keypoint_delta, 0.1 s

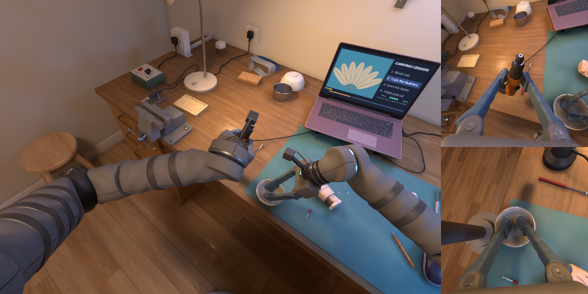R 156 627 344, -56 82 14, 25 0 97, 16. L 67 509 463, 22 59 78, 78 37 -51, 31. Camera 663, 0 76 65, 100 0 0

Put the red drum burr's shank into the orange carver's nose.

R501493500500500500500500500 L500500500476488515524511484
